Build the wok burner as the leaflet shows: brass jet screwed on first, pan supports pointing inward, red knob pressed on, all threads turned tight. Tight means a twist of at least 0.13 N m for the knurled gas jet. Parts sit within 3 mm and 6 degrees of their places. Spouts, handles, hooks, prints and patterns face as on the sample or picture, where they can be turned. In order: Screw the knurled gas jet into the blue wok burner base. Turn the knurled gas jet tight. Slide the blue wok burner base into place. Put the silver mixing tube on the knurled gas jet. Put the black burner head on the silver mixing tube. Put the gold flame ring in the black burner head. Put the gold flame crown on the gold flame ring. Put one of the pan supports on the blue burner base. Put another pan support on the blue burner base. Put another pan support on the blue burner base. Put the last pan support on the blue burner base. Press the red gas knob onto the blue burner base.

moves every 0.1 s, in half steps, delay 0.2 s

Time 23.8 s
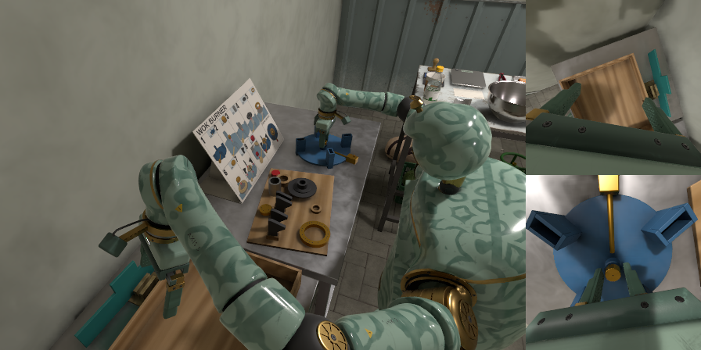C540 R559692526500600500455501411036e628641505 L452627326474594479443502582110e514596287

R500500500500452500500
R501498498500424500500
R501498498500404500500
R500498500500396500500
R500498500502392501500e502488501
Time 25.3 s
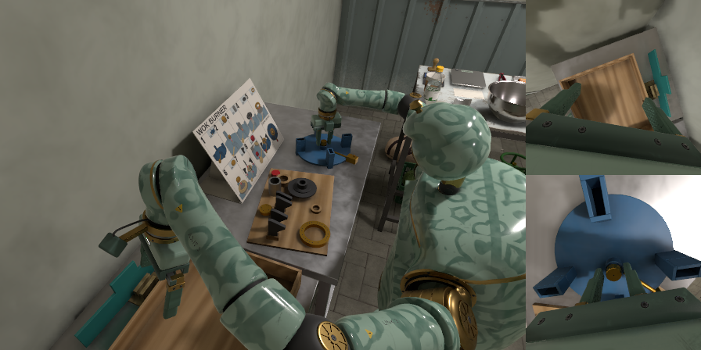C540 R559692526500600500596500528036e628639505 L452627326474594479443502582110e514596287

R501498498500392500500
R500498500500390500500
R500498500502390501500
R500500500502392501500
R503500499500392500500e500492500
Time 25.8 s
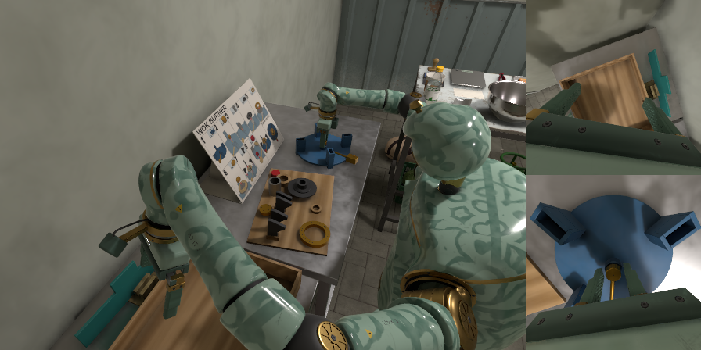C540 R559692527500600500537500593036e628638505 L452627326474594479443502582110e514596287

R500498500500390500500
R500498500502390501500
R503500499502392501500
R503498499500400500500
R500498500500412500500
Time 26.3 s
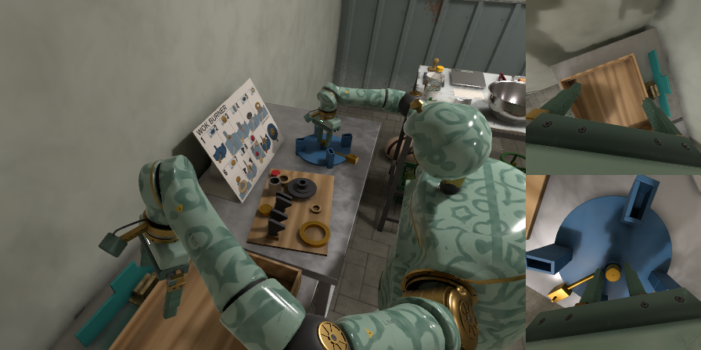C540 R559692527500600500433500574036e628637505 L452627326474594479443502582110e514596287

R500498500500438500500
R500500500500472500500
hold
R501498498500500500500
R501498498500500500493
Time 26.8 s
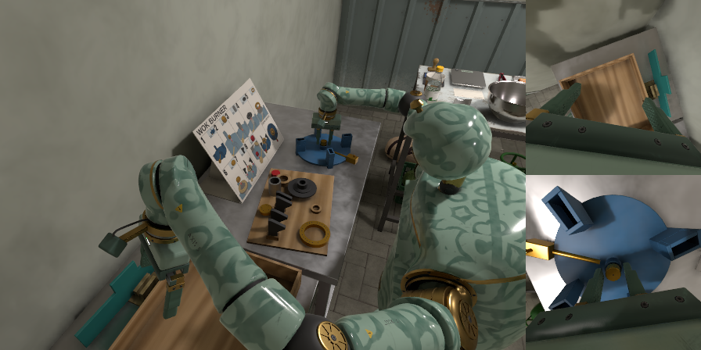C540 R559692527500600500402500517036e628637505 L452627326474594479443502582110e514596287

hold
R502500501500500500493
hold
R502500501502500501493
hold
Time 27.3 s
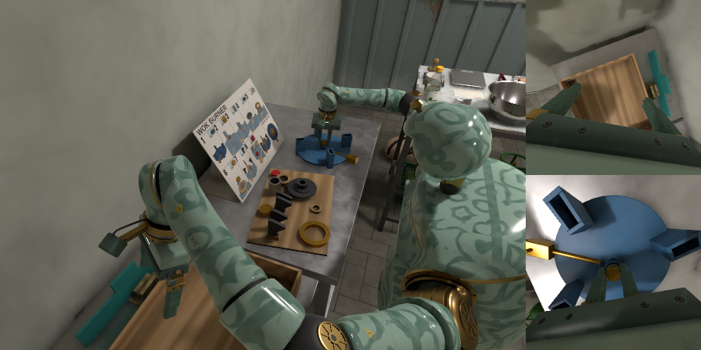C540 R559692526500600500401500517024e628637505 L452627326474594479443502582110e514596287

hold
hold
R500500500500532500507
R500500500500564500500
R500500500500588500500
R499500502500602500500
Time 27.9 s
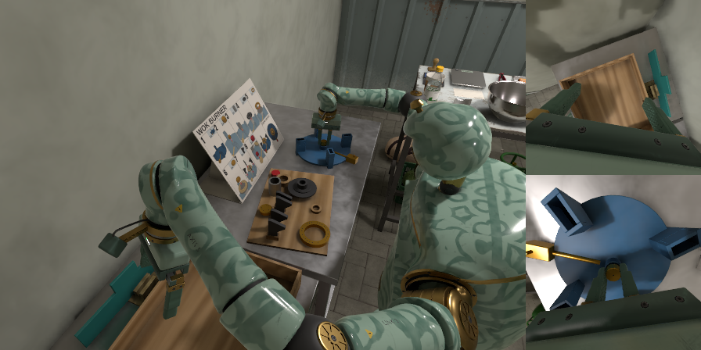C540 R559692526500600500403500526024e628637505 L452627326474594479443502582110e514596287

R501500503500608500500
R501500503500608500500e500498500
R501500503498608499500
R501500503497610501500
R501500503499610502500
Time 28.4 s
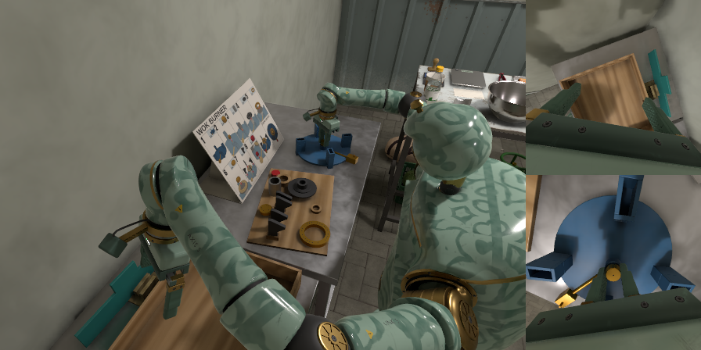C540 R559692527500600501453500588024e628637505 L452627325474594479443502582110e514596286

R501500503500608500500
R501500503500608500500
R503500504500610500500
R503500504500610500500
R504500502499608502500
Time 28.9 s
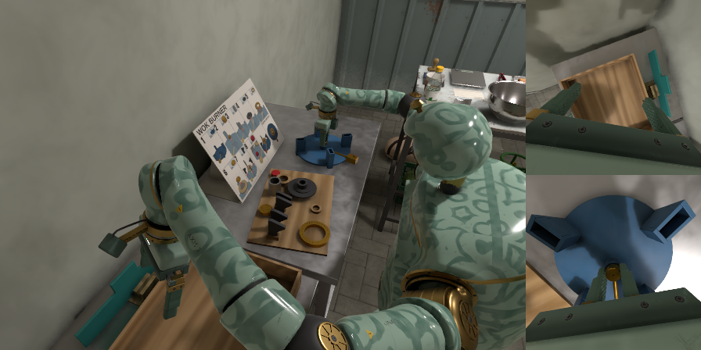C540 R559692527500600500558500582024e628638505 L452627325474594479443502582110e514596286

R504500502499610502500e502498501
R504500502497610501500
R504500500498610499500
R504500500500608500500
R504500500500608500500
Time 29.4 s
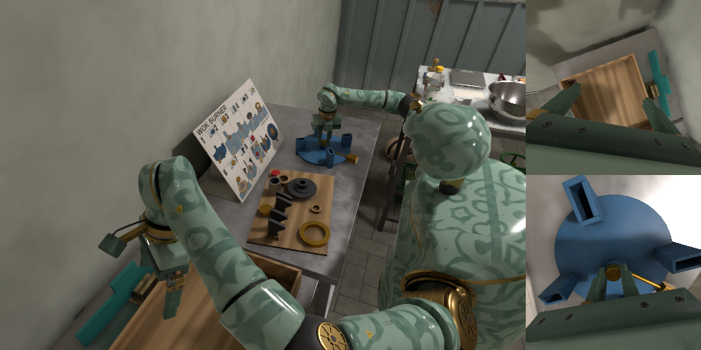C540 R559692527500600500600500494024e628639505 L452627325474594479443502582110e514596287

R504502500498610499500
R503502499498610499500
R504502497498610499500
R504502497498610499500
R504502497497606501500e504496500
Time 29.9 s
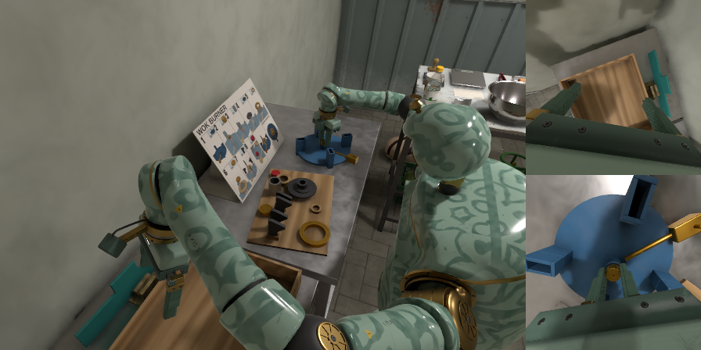C540 R560692527500600500557500418024e628640505 L452627325474594479443502582110e514596287

R504502497497594501500
R504502497497578501500
R504502497498546499500
hold
hold
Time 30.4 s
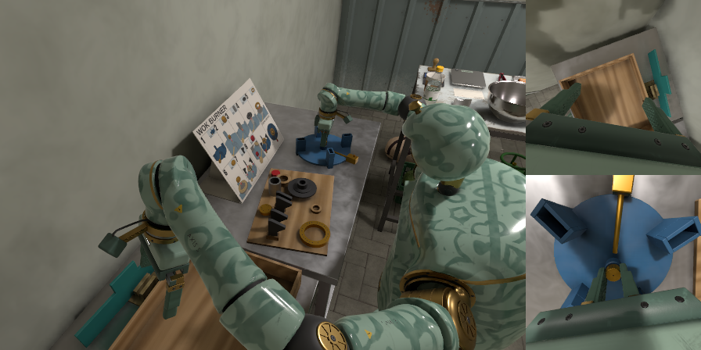C540 R560692527500600501467501406024e629640505 L452627326474594479443502582110e514596287

hold
R504502497498500499512
hold
hold
hold
